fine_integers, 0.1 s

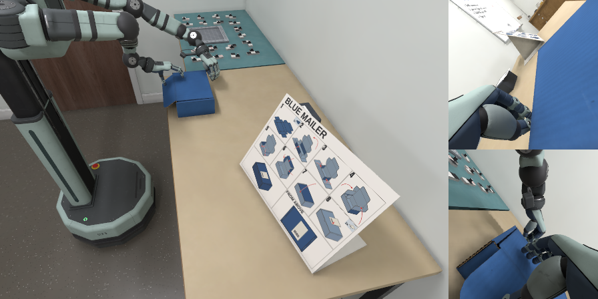R 471 86 860, 40 4 -92, 91 11 40, 76, tips 11 -5 104, 18 83 105, 3 84 105, -11 84 102. L 653 87 844, 16 -26 -95, -45 84 -30, 0, tips 12 -37 104, 18 -45 105, 3 -42 105, -10 -42 102. Base. Camera 491 -1037 1511, 14 69 -71, 98 -19 1
47135,8632,86010,18801,21145,4277,7619,1127,-511,10425,1775,8350,10533,316,8387,10542,-1081,8389,10246,65316,8660,84402,-7323,29294,-4507,0,1223,-3709,10403,1761,-4504,10527,304,-4156,10499,-1040,-4211,10218,0,0,0

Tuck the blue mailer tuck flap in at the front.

47630,8728,85702,18056,20291,5589,7555,1367,-467,10506,1769,8398,10530,319,8403,10541,-1074,8458,10235,64619,8930,84257,-7380,29397,-4604,0,1237,-4015,10302,1735,-4258,10439,323,-4021,10425,-1039,-4249,10215,1,5,-2
